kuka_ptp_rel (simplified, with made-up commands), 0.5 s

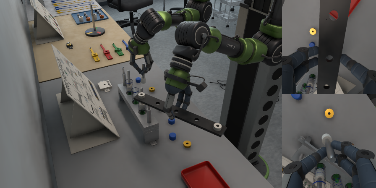R joints -25 -3 109 -32 -91 -117, 440 -107 953, -7 5 -100, -73 68 9, 1, tips 0 -10 145, 12 12 147, -12 4 145. L joints 2 -3 120 -17 -81 -156, 485 266 1022, 0 0 -100, 88 48 0, 35, tips 0 27 145, 12 -25 146, -12 -25 146. Torso joints 759. Base. Camera 812 802 1549, -30 -75 -59, -92 40 -5

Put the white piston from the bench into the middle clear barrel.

R: PTP_REL {A1 -4.66, A2 15.32, A3 -8.92, A4 0.47, A5 -7.15, A6 -3.69}
R: GRIP(0.0)
L: PTP_REL {A1 -0.01, A2 -0.06, A3 0.09, A4 -0.01, A5 -0.02, A6 0.00}
L: GRIP(20.1)
